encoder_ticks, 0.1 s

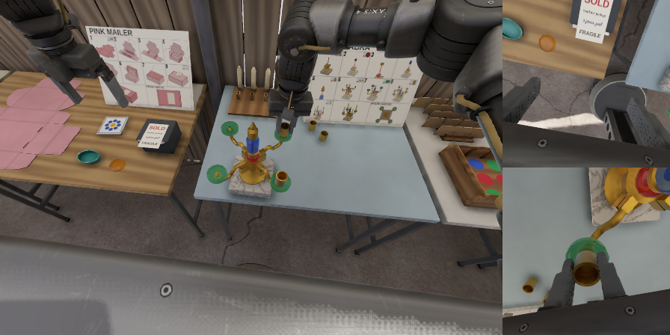R joints 104 1 -111 77 -73 18 160, 564 -39 178, -1 0 -100, -12 99 0, 28. L joints -37 134 37 108 -70 29 140, 474 421 314, 0 0 -100, 0 -100 0, 110. Torso joints 712. Base. Camera 120 8 634, 54 7 -84, 12 -99 0
3227,2060,789,2927,1218,2253,3864,28,1632,3569,2465,3272,1247,2382,3637,110,712,0,0,2048

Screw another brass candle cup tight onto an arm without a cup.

3226,2058,786,2927,1218,2247,3866,38,1632,3570,2464,3271,1247,2382,3636,110,712,0,0,2048
